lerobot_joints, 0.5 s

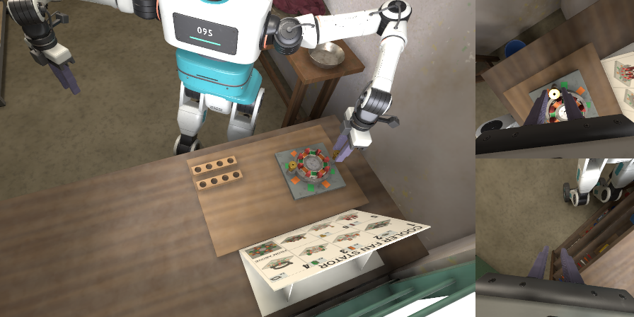R joints 100 81 -82 116 -80 106 -128, 359 -390 191, 0 0 -100, 28 96 0, 32. L joints 55 117 -65 119 -80 77 111, 247 518 105, 0 -1 -100, 96 28 0, 36. Torso joints 315. Base. Camera 864 279 900, -51 -9 -85, -29 95 8
{"right_j1.pos": 100.2, "right_j2.pos": 81.1, "right_j3.pos": -81.5, "right_j4.pos": 115.9, "right_j5.pos": -80.2, "right_j6.pos": 106.0, "right_j7.pos": -127.6, "right_grip.pos": 25, "left_j1.pos": 55.2, "left_j2.pos": 116.6, "left_j3.pos": -64.6, "left_j4.pos": 119.5, "left_j5.pos": -79.7, "left_j6.pos": 77.3, "left_j7.pos": 111.3, "left_grip.pos": 28, "t1.pos": 314.9, "forward.pos": 0.0, "left.pos": 0.0, "turn_left.pos": 0.0}

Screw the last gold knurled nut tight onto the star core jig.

{"right_j1.pos": 100.2, "right_j2.pos": 81.0, "right_j3.pos": -81.5, "right_j4.pos": 115.9, "right_j5.pos": -80.2, "right_j6.pos": 106.1, "right_j7.pos": -127.6, "right_grip.pos": 25, "left_j1.pos": 54.2, "left_j2.pos": 116.7, "left_j3.pos": -64.0, "left_j4.pos": 119.5, "left_j5.pos": -79.5, "left_j6.pos": 77.0, "left_j7.pos": 127.7, "left_grip.pos": 0, "t1.pos": 314.8, "forward.pos": 0.0, "left.pos": 0.0, "turn_left.pos": 0.0}
